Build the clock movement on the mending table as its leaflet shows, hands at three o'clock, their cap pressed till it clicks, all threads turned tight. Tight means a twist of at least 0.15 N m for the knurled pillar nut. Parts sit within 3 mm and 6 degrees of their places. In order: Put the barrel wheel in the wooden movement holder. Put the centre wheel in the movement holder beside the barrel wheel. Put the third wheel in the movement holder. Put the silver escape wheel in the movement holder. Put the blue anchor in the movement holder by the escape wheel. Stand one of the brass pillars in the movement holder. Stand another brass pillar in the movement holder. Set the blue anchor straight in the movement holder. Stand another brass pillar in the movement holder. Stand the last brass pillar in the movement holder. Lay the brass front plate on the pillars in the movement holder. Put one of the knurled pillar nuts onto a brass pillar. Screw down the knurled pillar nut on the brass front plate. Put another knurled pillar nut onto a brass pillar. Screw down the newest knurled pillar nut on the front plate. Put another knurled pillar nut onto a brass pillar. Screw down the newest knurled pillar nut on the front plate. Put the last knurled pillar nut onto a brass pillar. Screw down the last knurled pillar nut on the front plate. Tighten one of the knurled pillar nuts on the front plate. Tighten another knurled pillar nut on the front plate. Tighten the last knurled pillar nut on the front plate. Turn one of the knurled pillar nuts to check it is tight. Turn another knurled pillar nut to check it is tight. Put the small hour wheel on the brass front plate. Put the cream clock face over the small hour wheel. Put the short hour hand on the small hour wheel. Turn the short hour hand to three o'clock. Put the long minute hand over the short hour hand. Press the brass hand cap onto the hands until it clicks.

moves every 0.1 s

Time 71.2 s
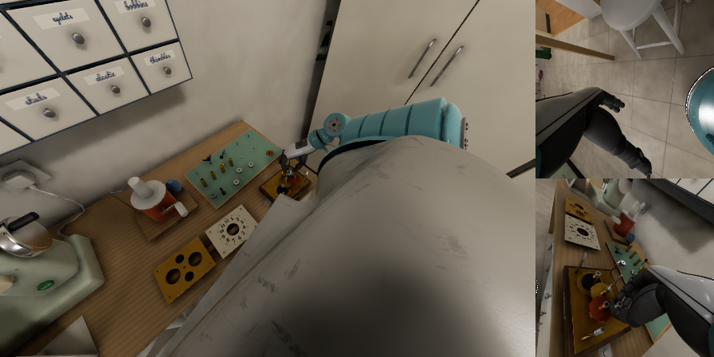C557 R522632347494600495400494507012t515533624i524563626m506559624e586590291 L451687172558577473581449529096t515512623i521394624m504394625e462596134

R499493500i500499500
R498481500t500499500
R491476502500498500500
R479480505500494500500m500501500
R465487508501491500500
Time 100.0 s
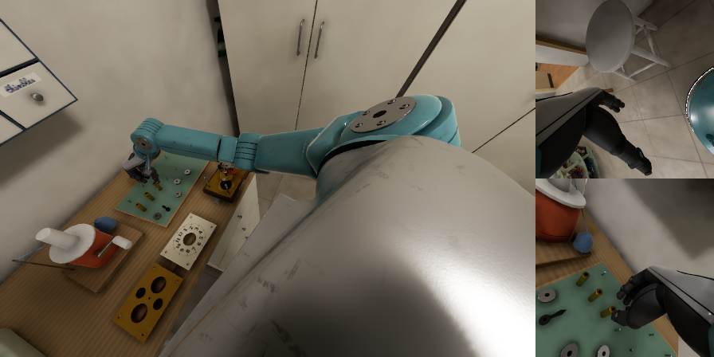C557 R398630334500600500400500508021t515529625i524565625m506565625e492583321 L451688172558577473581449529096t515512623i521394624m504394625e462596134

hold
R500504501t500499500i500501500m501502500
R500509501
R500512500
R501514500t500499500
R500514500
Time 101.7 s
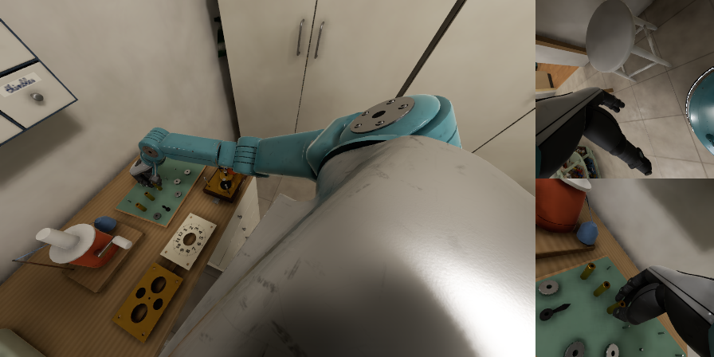C557 R398637334500600500400500508008t515535625i525559626m507559625e492584319 L451688172558577473581449529096t515512623i521394624m504394625e462596134

Rt500501500i499500500
Rt501506498i499498499m499498499
Rt501511496i498496498m499496498
Rt501513495i499494498m499496497
Rt500509497i499495499m500496498
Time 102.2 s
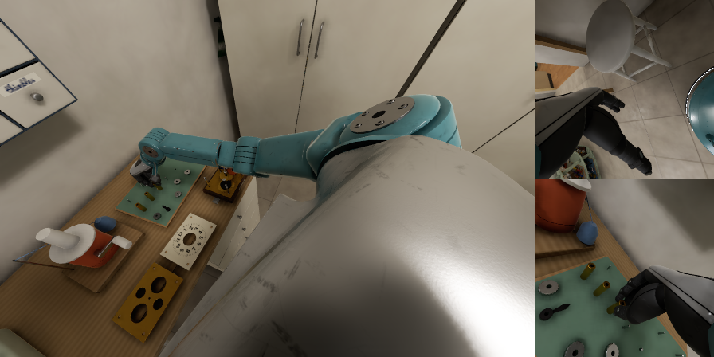C557 R398637334500600500400500508005t516537624i524558625m506558625e492584319 L451688172558577473581449529096t515512623i521394624m504394625e462596134

Ri499495498
Ri499494498
hold
Rt500509497
R500492500
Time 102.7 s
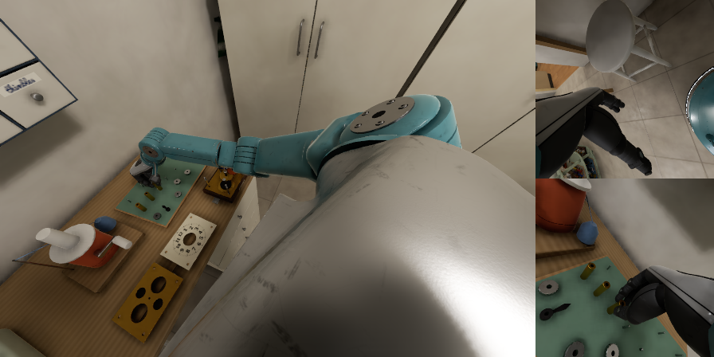C557 R398637334500600500400500508005t515537624i524558625m506558625e492584319 L451688172558577473581449529096t515512623i521394624m504394625e462596134

R500479500t500510497m500495498
R507469500499499500500
R520468500
R534473501500498501500t501511496i498494498m499494497
R545479501500498501500t501512496
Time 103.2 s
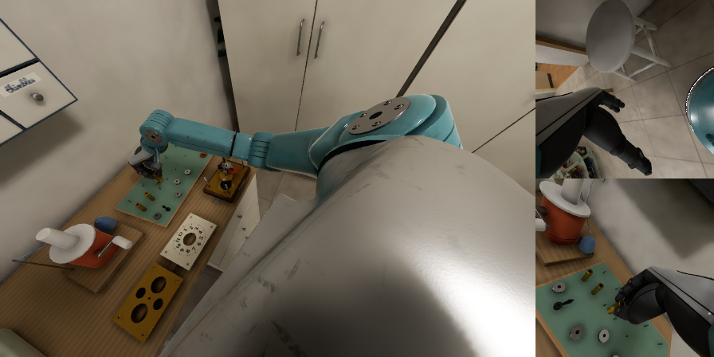C557 R405624334499600500400499506005t515537624i524558625m507558625e500586325 L451688172558577473581449529096t515512623i521394624m504394625e462596134

R552483500500497501500
R554485500500497501500
R554485500499497501500
R554485500499497501500
R549487500
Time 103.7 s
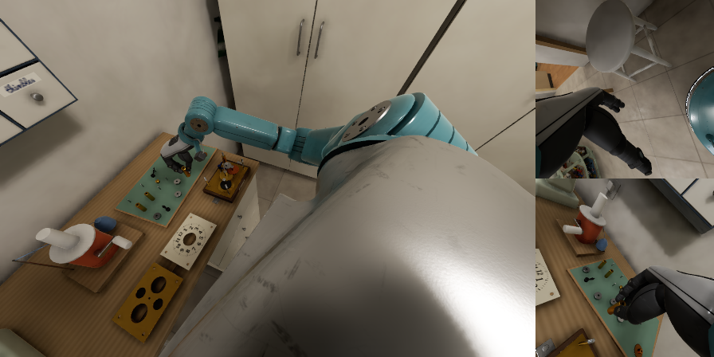C557 R436615335496600500400496501005t515538624i523558625m506558625e527589333 L451688172558577473581449529096t515512623i521394624m504394625e462596134

R541490500500498500500
R529498500500498500500
R516507501
R506510501
R502506500
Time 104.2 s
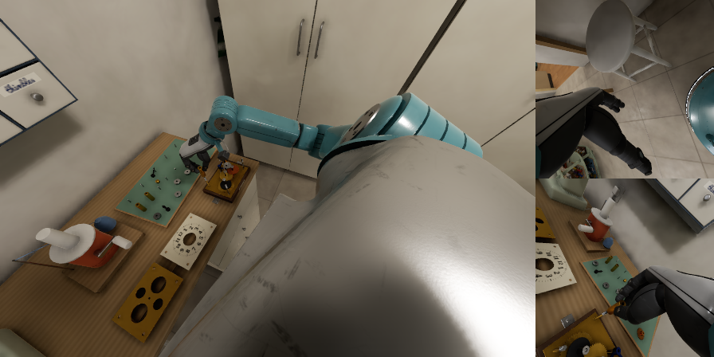C557 R446615335495600500400495499005t515538624i523558625m506558625e541587335 L451688172558577473581449529096t515512623i521394624m504394625e462596134

hold
hold
Rt500511496m500495498
hold
hold
R500501500
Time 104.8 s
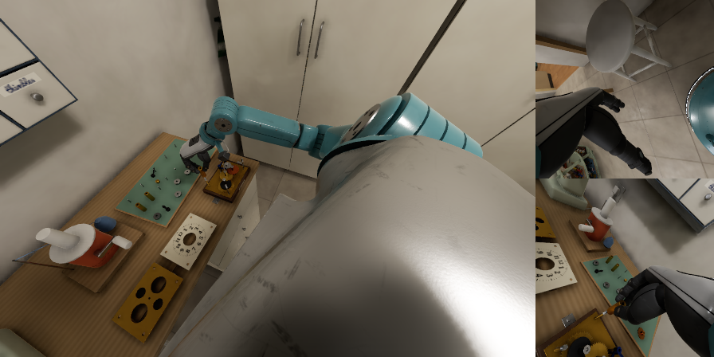C557 R446616335496600500400496499005t514538624i523558625m506558625e542587335 L451688172558577473581449529096t515512623i521394624m504394625e462596134

hold
hold
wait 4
R499501500499500501500
R499502500498500501500
R500503500
